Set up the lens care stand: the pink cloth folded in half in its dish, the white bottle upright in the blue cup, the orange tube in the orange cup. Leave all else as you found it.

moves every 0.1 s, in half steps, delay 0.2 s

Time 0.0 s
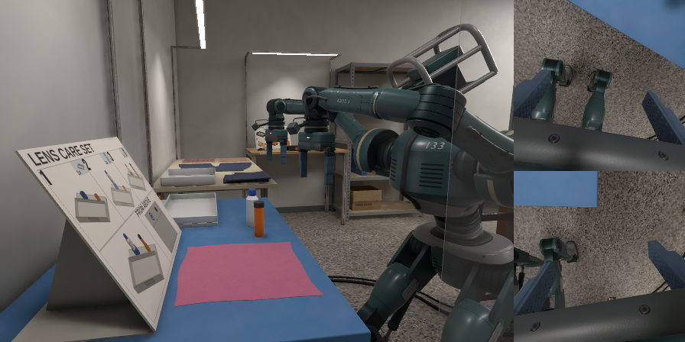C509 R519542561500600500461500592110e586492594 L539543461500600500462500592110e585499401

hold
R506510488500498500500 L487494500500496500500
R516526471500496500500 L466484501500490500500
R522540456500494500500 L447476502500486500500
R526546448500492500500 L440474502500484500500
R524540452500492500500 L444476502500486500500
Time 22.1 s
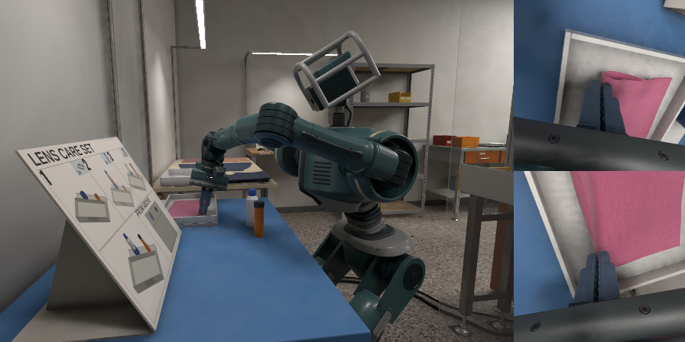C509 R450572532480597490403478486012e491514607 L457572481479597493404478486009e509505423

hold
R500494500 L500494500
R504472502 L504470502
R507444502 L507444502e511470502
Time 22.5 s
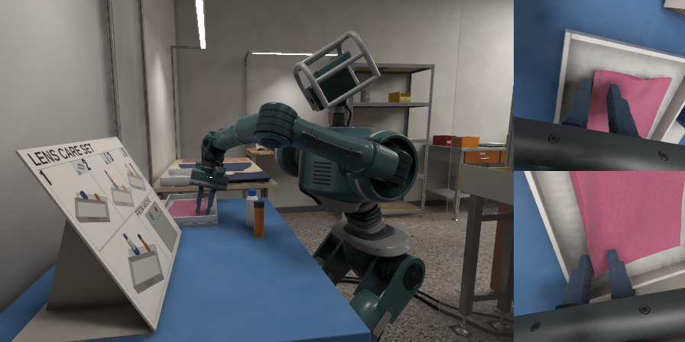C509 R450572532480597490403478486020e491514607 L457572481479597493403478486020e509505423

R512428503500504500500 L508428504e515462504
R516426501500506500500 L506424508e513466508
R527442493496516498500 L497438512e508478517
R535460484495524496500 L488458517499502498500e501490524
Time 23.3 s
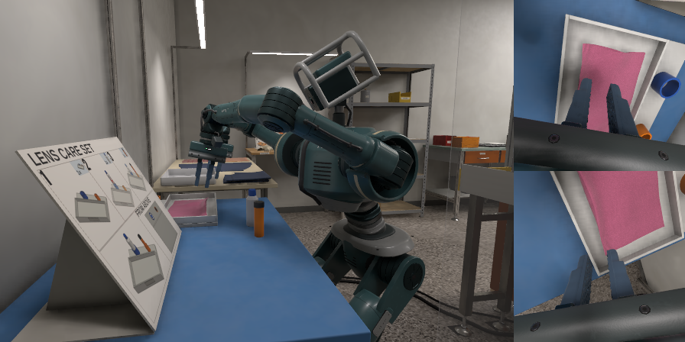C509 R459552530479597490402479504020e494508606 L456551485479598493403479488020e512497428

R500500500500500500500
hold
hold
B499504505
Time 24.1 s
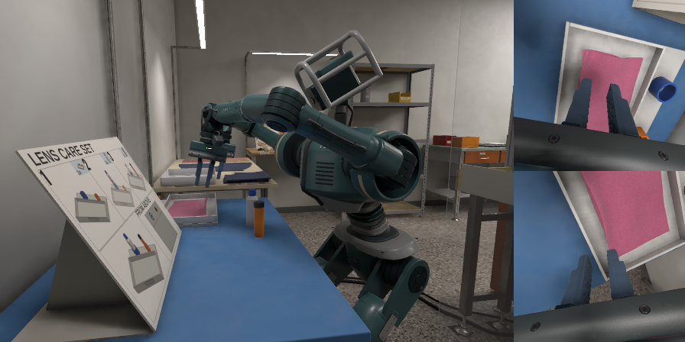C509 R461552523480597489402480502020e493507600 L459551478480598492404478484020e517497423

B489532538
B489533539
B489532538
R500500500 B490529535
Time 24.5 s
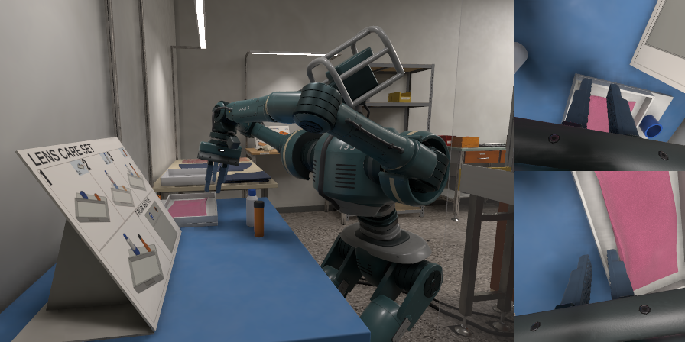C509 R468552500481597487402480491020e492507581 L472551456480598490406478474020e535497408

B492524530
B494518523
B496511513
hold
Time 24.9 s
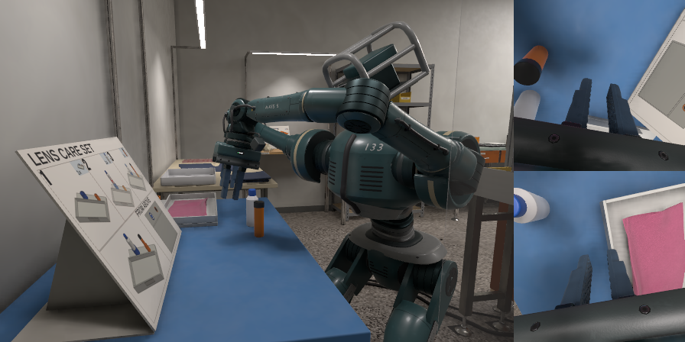C509 R476551482482597486404480482020e492507565 L484551438481598488409478465020e551497396

hold
hold
hold
hold
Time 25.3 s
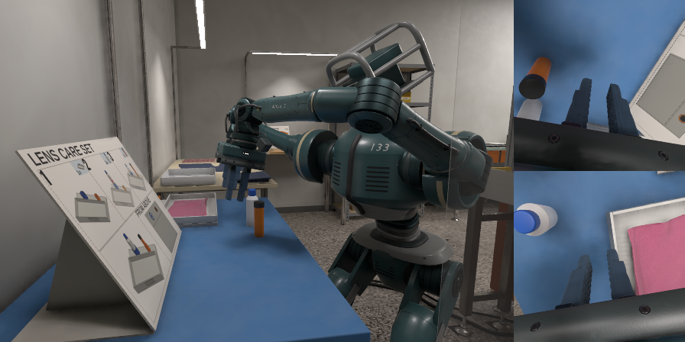C509 R477552481482597485404480482020e492507564 L485551437482598488409478465020e552497395

R514496495499510496517 L493490498500502500518
R529490489500520490533 L486482495501506502535
R538486484500526487500 L482476493503508500500
R540486483499528486532 L478472491503508500540
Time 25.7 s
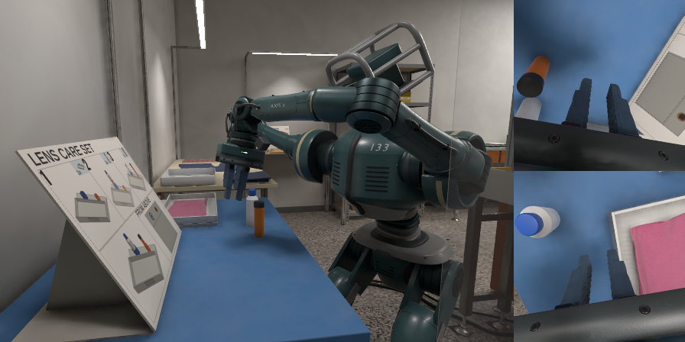C509 R481550480485598487402484491034e492505562 L483549437481598489408478467020e552497396

R540488483499530486500 L477472492501508502540
R538488484500528487518 L478474494501508502540
R538488484500528487500 L480472493500508500537
R535488484500526490500 L480472493500508500500
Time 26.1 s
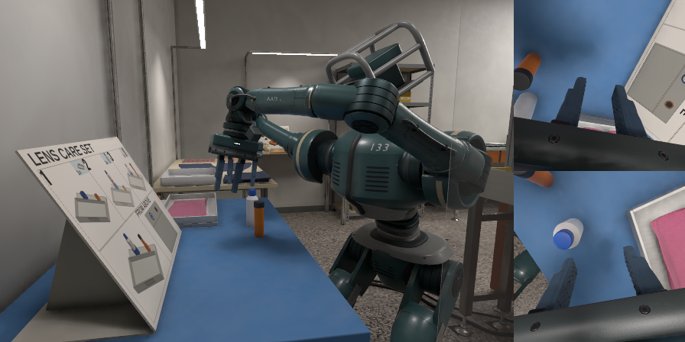C509 R489548476492599489401493510065e493497558 L479543435480598491407478472041e551497398

R529490489501522492500 L481476494501506502500
R523494491500516493500 L486482495501504502500
R512498493499508496500
L497496500
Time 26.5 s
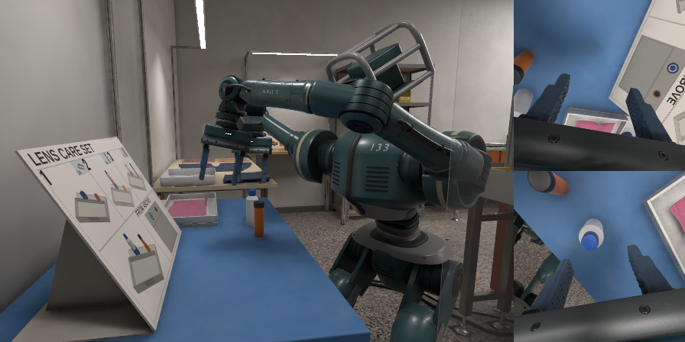C509 R495546474496599490403499526066e494492554 L475538434479598493405478476069e550497400

hold
R498500501 L500500500
hold
hold
hold
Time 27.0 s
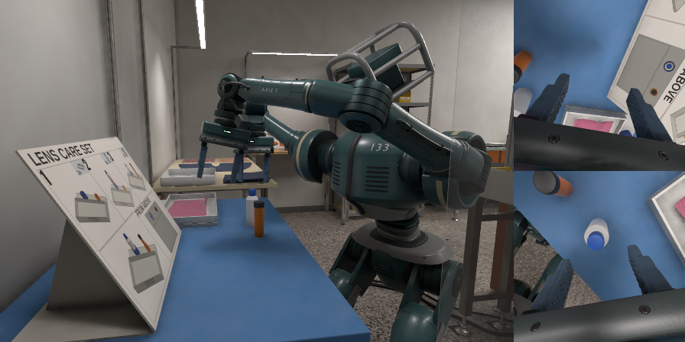C509 R496546474497599490404500527066e494492554 L475538434479597493405478476069e550497401

R498500501
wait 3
R499522486500500500495
R498546474
R498564477e477506472
R498570487500500500495
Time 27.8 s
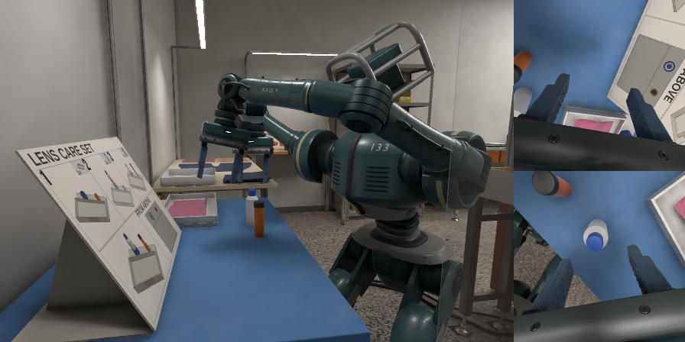C509 R495549472497599490404500527062e492491551 L475538434479597493405478476069e550497401

R500566493
R502554496499500498494
R500530497
hold
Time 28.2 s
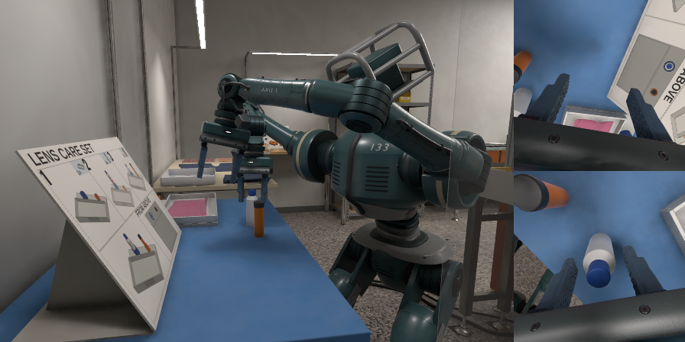C509 R495564469498600491404500527050e488494547 L475538434479597493405478476069e550497401

R500500500
R500500500500500500495
hold
R500500500500500500495
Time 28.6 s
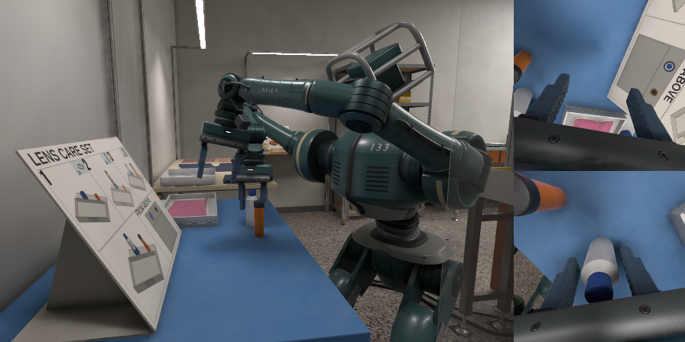C509 R495566468498599490404500527046e488494547 L475538434479597493405478476069e550497401

hold
R500500500500500500495
hold
R500500500500500500495
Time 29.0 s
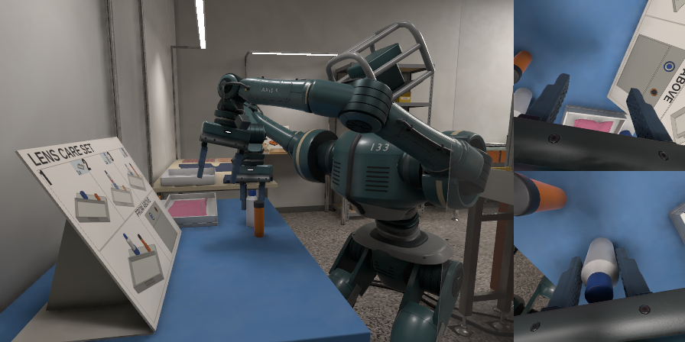C509 R495566468498599490404500527036e488494547 L475538434479597493405478476069e550497401

hold
R501500502500500500495
hold
R500500500
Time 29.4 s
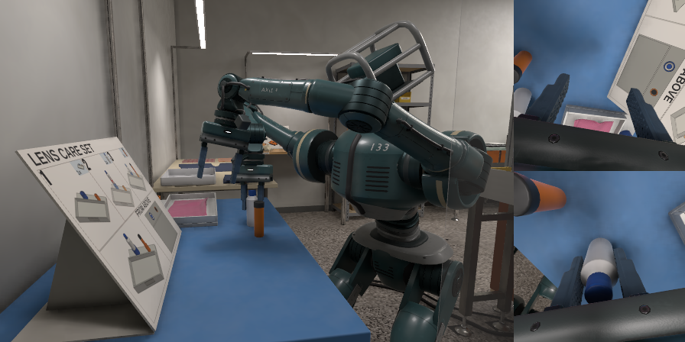C509 R495566468498599490404500527035e488494547 L475538434479598493405478476069e550497401

hold
hold
R497464500
R493430500
R471420504501502502500
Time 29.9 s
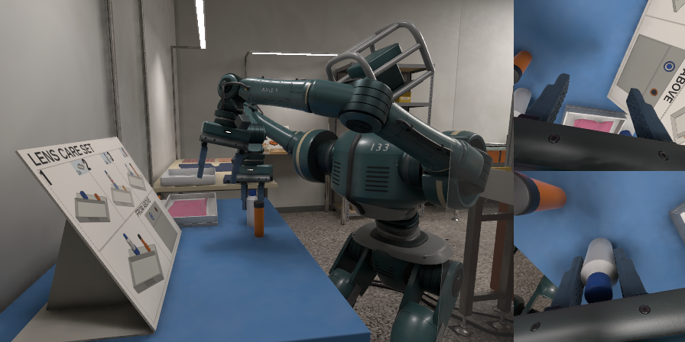C509 R494560468498599490404500527035e488493547 L474538434479598493405478476069e550497401

R442432508501506502500
R415460513500508500500e498518514
R400486517500508500500
R394500519500508500500
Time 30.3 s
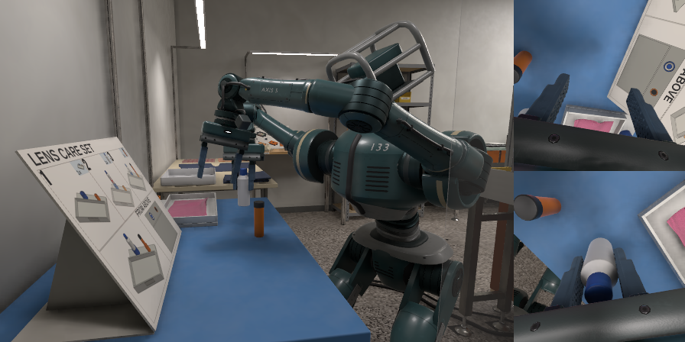C509 R484549470497599490405500530035e491493551 L475538434479597493405478476069e550497401

R394500519501508502500
R394500519501508502500
R393500517501510502500
R392500515500510503500
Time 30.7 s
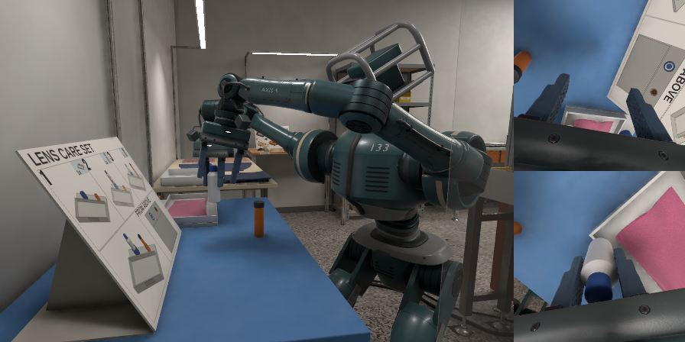C509 R458548475498600491407501536035e488497550 L475538434479597493405478476069e550497401

R390502517500510503500
R390502517501510502500
R393502517502510503500
R393502517501510504500
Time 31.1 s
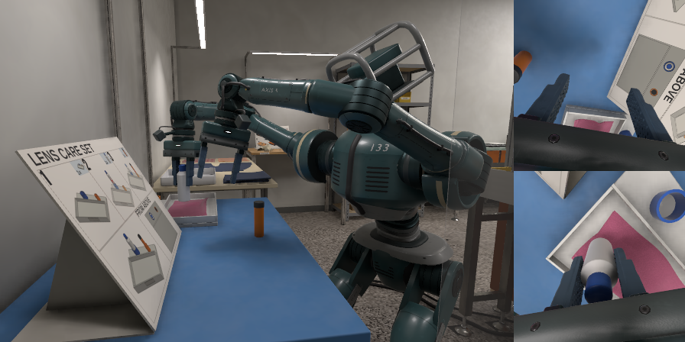C509 R438548478497600491409501542035e484497543 L475538434479597493405478476069e550497401

R399504518500510503500
R418512514
R440518507501504502500
R471514501
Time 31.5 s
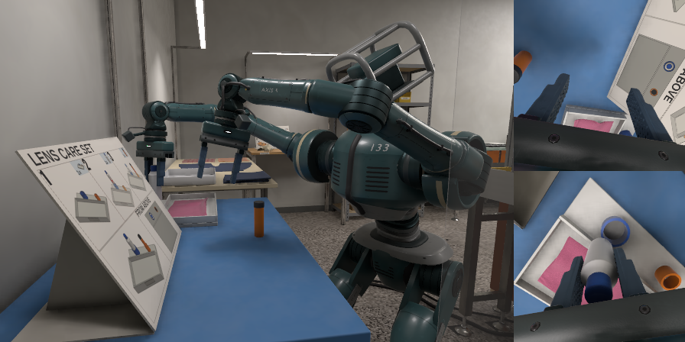C509 R416550482496600491412501548035e479500532 L474538434479597493405478476069e550497401

R492504499
hold
hold
R500508497
R504514495
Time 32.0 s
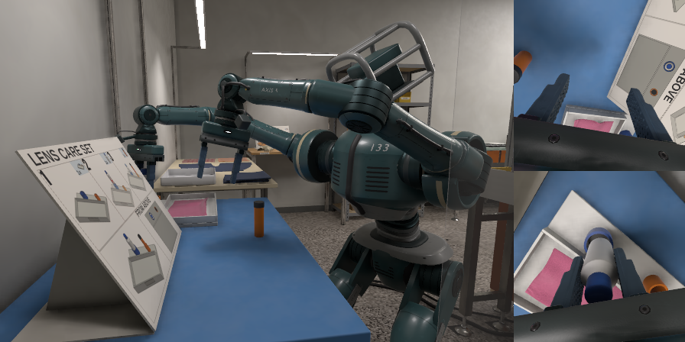C509 R414551482495600491413500549035e478501529 L475538434479597493405478476069e550497401

R503518498
R502518499
R500528500
R500538500
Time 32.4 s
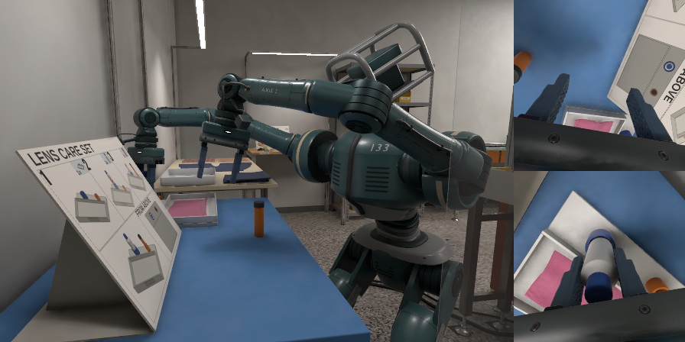C509 R414554481495600491413500549035e478502530 L475538434479598493405478476069e550497401

R500534500
R500526500
R500514500
hold
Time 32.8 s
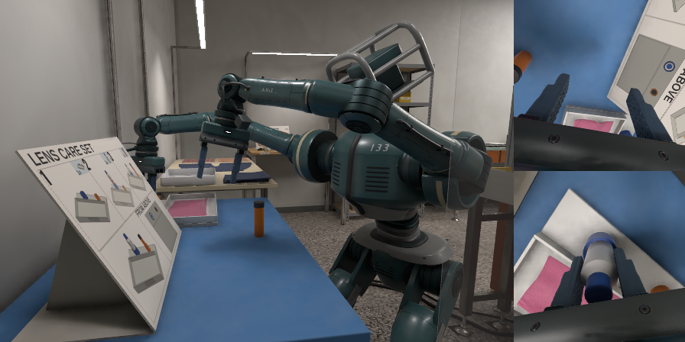C509 R414561481495600491413500549035e477504530 L474538434479598493405478476069e550497401

hold
R500500500500500500519
hold
hold
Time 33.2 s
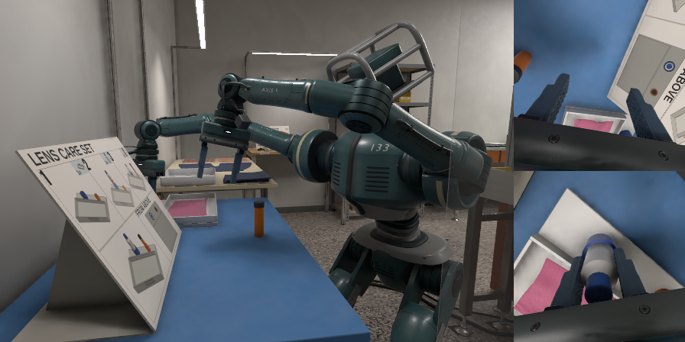C509 R414562481495600491413500549035e477504530 L475538434479597493405478476069e550497401

hold
hold
hold
R500482500
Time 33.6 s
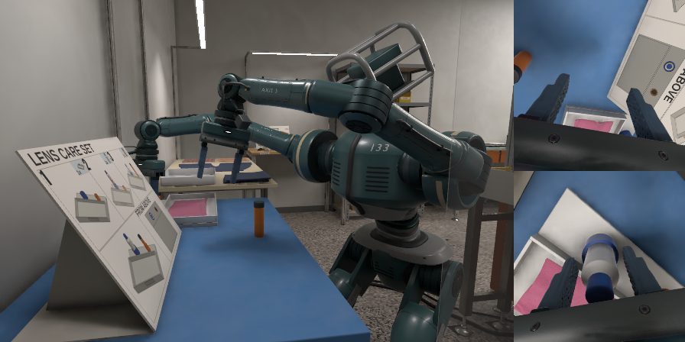C509 R414562481495600491413500549054e477504530 L475538434479597493405478476069e550497401

R500450500
R502422499
R503412498
R525426494498498501503
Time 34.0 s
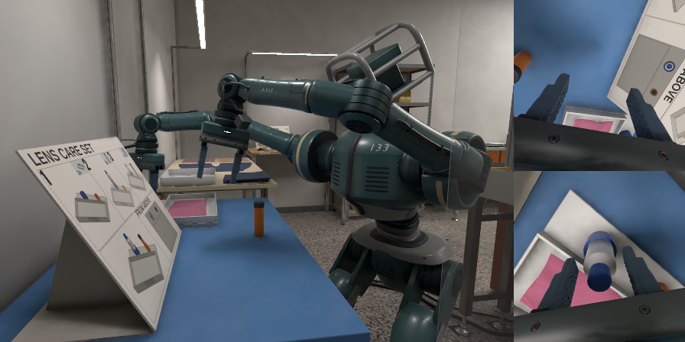C509 R414553481495599491413500549054e478501529 L475538434479597493405478476069e550497401

R563454491494498502500
R594480485492496503500
R606500481492496503500
R609510479491496502500e525510571
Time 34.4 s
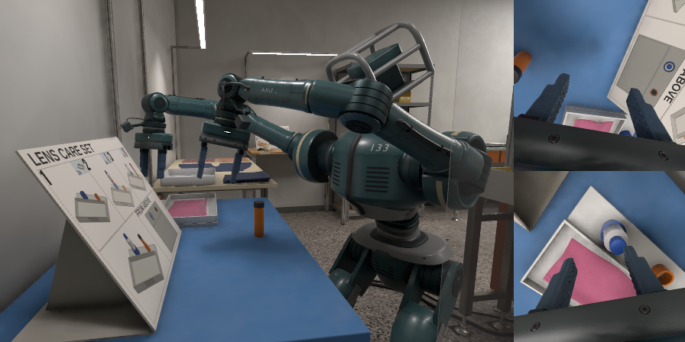C509 R429542478493599487412500547057e483496538 L475538434479598493405478476069e550497401

R611516478491496502500e522516563
R609518476490496503500e518516551
R609520472490496503500e517516542
R606520469490496503500
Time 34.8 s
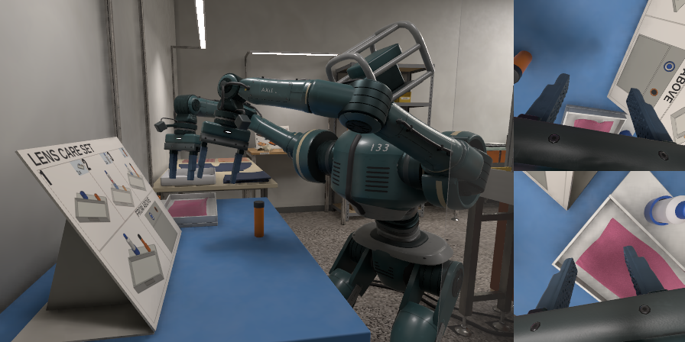C509 R452545474490598481411500545057e488498551 L475538434479598493405478476069e550497401

R604518465491496502500
R597512463491496502500
R592510459494496502500
R588506457494496502500
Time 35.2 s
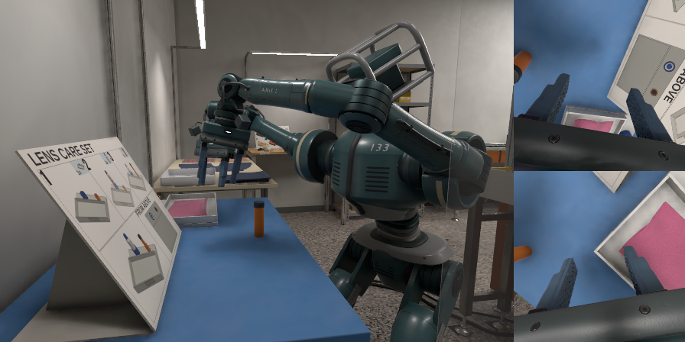C509 R471548468488596475410500543057e490498555 L475538434479598493405478476069e550497401

R582502456
R581500455496498501500e500462460
R578500454494496502500
R572500459
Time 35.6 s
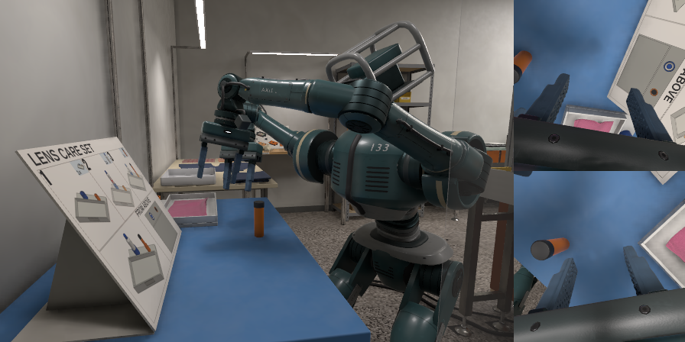C509 R489549458487595472409499541057e491491548 L475538434479598493405478476069e550497401

R562500466496498501500
R541500477
R517500490
R503500498
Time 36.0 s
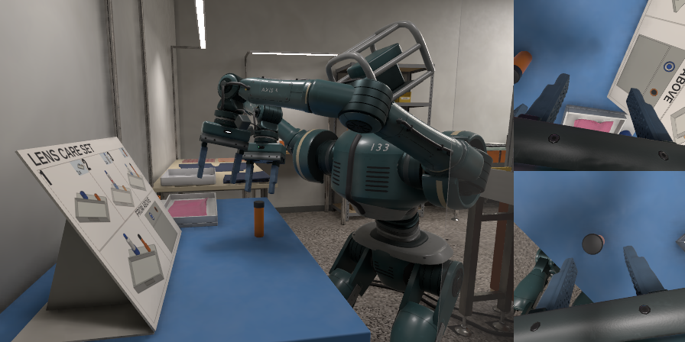C509 R502549451486594469408499539057e493483540 L475538434479597493405478476069e550497401

hold
hold
R490524490500500500495
R482548479
R484562475500500500495
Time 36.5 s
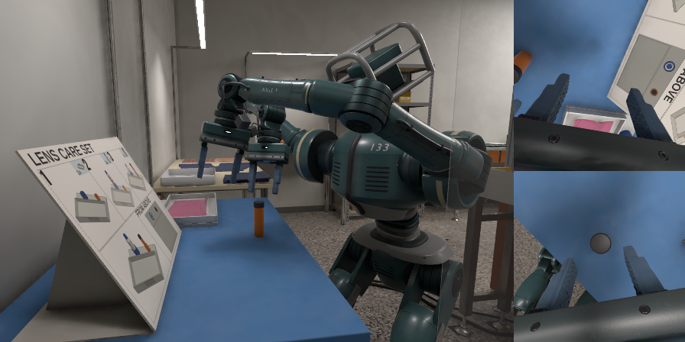C509 R502549450486594468408500539057e492483538 L475538434479597493405478476069e550497401

R489562478e470522463
R492556483500498500495e463536470
R495544486e468536477
R497524492e482520489
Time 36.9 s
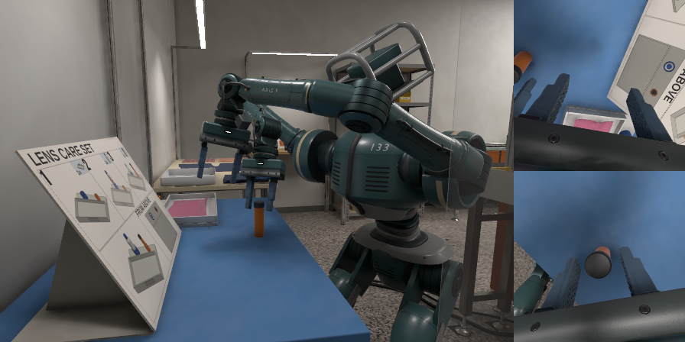C509 R499562445486594469408500539044e486487530 L475538434479597493405478476069e550497401

hold
hold
R500500500500500500495
hold
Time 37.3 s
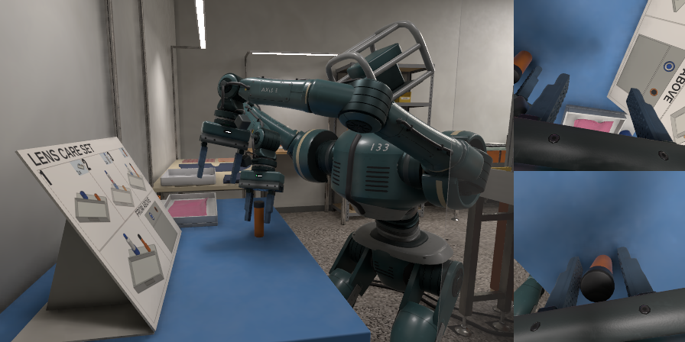C509 R498567444486594469408500539043e484489529 L475538434479597493405478476069e550497401

R500500500500500500495
hold
R500500500500500500495
hold
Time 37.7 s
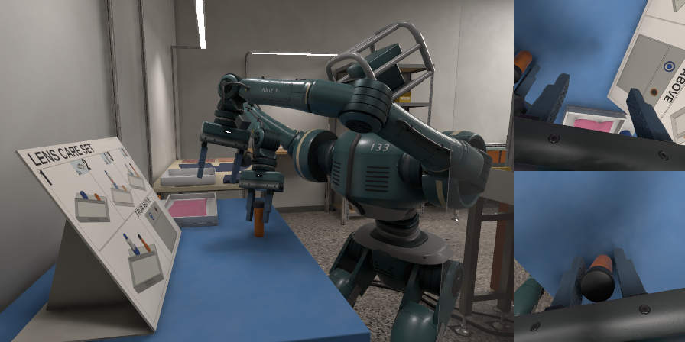C509 R498567444486594469408500539033e484489529 L475538434479597493405478476069e550497401

R500500500500500500495
hold
hold
hold
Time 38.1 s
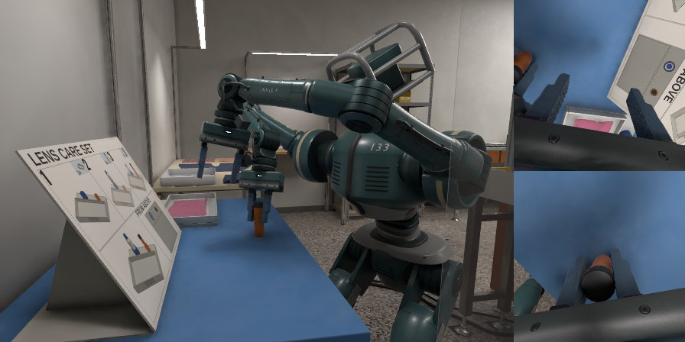C509 R498567444486594469408500539027e484489529 L475538434479597493405478476069e550497401

R500464500500500500495
R498428504
R491420529500502500500
R483434558500504500500
R472462580500506500500e512546600
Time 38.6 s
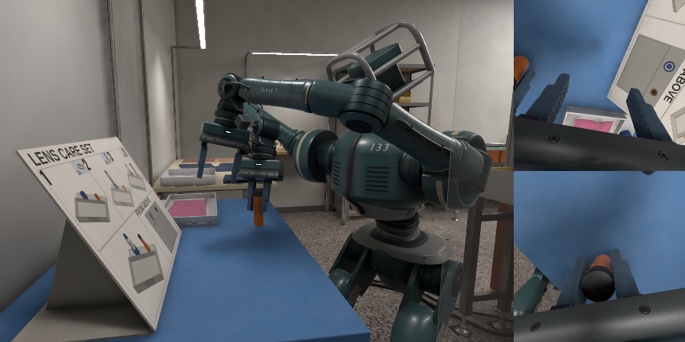C509 R497555446486594469408500539027e487487535 L475538434479597493405478476069e550497401

R462488593
R447500594500504500500
R437502586502504499500
R422500576502504499500
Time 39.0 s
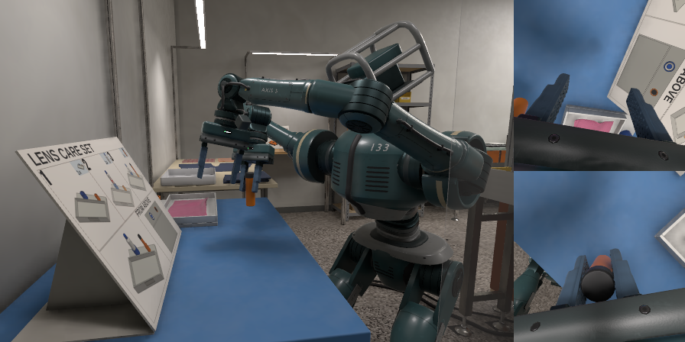C509 R489550465486594468409501542027e491501557 L474538434479597493405478476069e550497401

R410500564501504502500
R404500556501504502500
R402500553501504502500
R398498551502504503500
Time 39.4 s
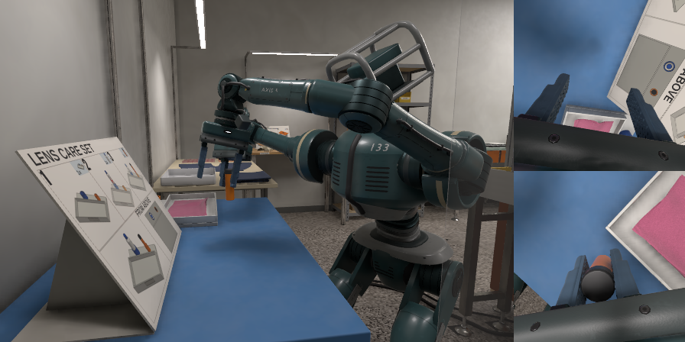C509 R472550479486594468410501544027e494515568 L475538434479597493405478476069e550497401

R398498551
R401500551
R402500553501504502500e495506496
R402500555
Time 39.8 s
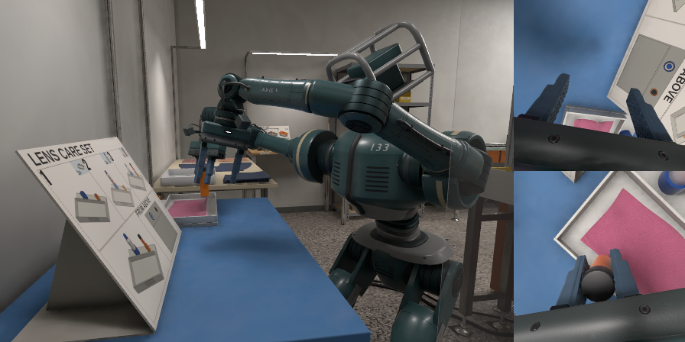C509 R451549490485594469411501545027e495519570 L475538434479597493405478476069e550497401

R403500554501504502500
R403498554
R403500557503504500500
R404502556
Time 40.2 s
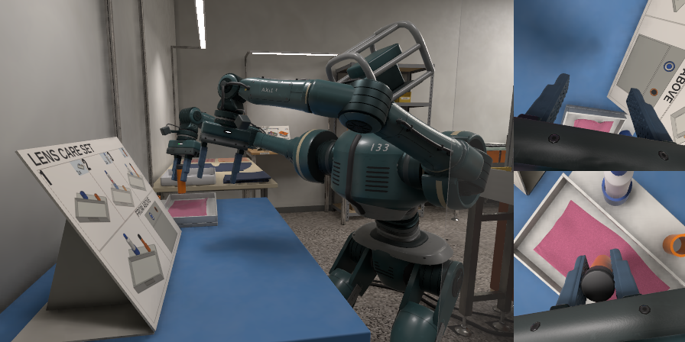C509 R430549502484594469412501547027e493517567 L475538434479597493405478476069e550497401

R409504552502504503500
R428512541
R447518527
R471514514
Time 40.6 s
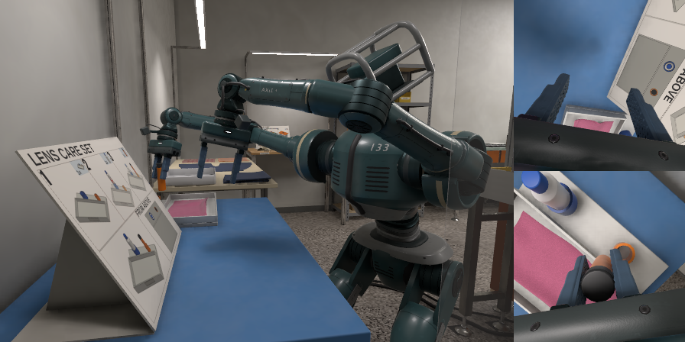C509 R412550512484594470413500549027e488512560 L475538434479597493405478476069e550497401

hold
hold
hold
R497508500
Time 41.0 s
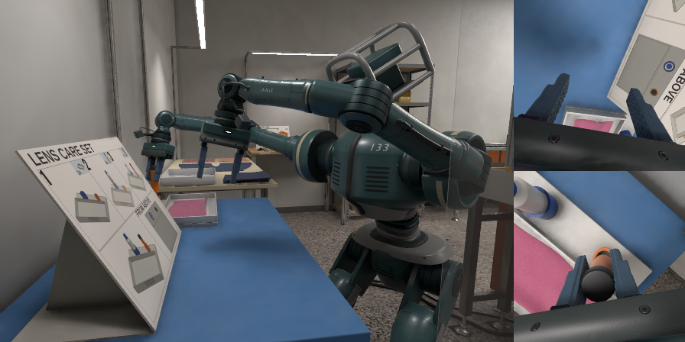C509 R408551514483594470413500549027e487511558 L475538434479597493405478476069e550497401

R496518498
R499520498
R500520500
R500528500
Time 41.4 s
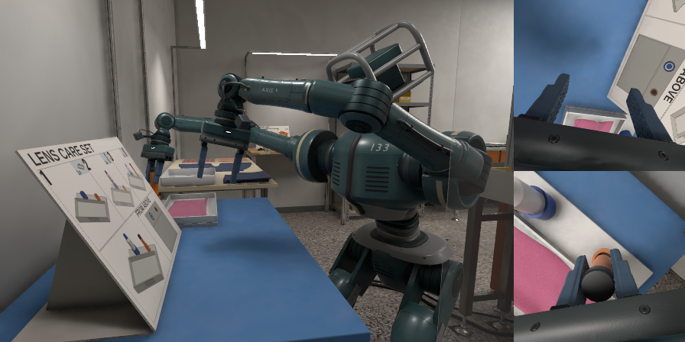C509 R408554514483594470413500549027e486512558 L474538434479598493405478476069e550497401

R500538500
R500536500
R500528500
R500514500
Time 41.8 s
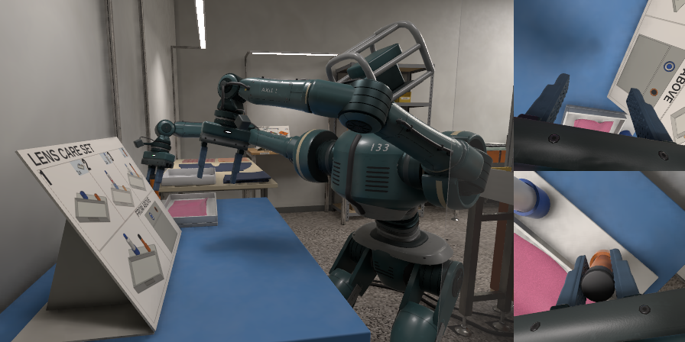C509 R408561514483594470413500549027e486514559 L474538434479598493405478476069e550497401

hold
R500500500
hold
R500500500500500500519
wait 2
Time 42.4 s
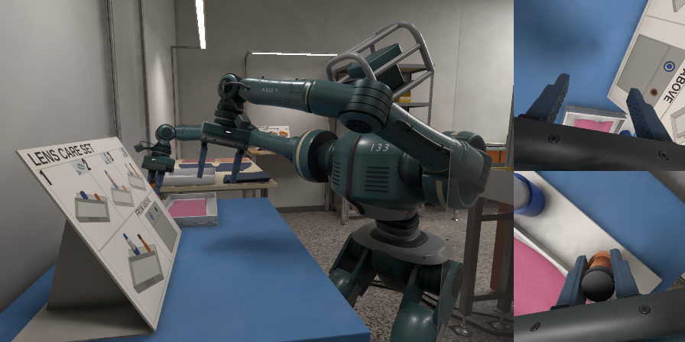C509 R408563514483594470413500549027e486515559 L475538434479598493405478476069e550497401

hold
R500496500
R500472500
R500446500
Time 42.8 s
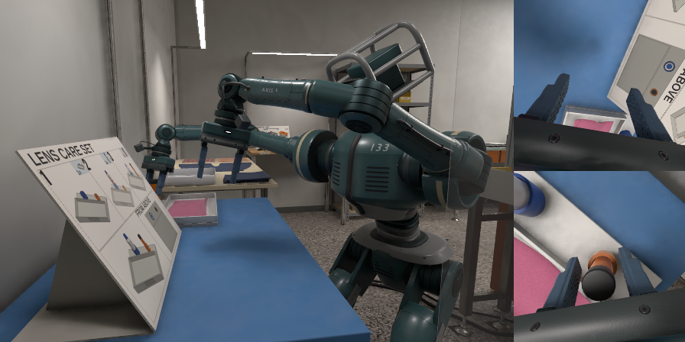C509 R408563514483594470413500549046e487515559 L475538434479597493405478476069e550497401

R502430499e494484489
R506426501500500500522
R522428503
R541428505500500500540
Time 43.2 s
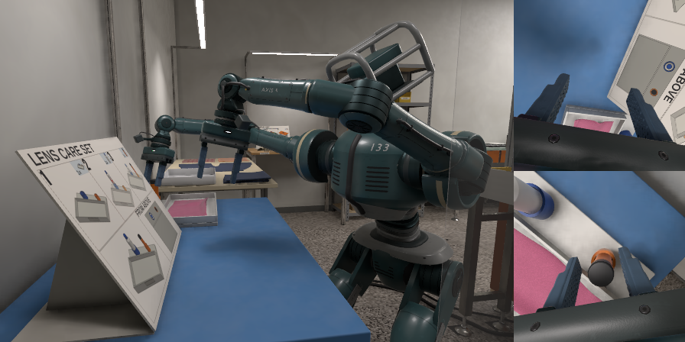C509 R408550514483594470413500549046e487512558 L474538434479598493405478476069e550497401

R558438507500500500540
R564448510499500498540
R556464508500500497537
R539474506
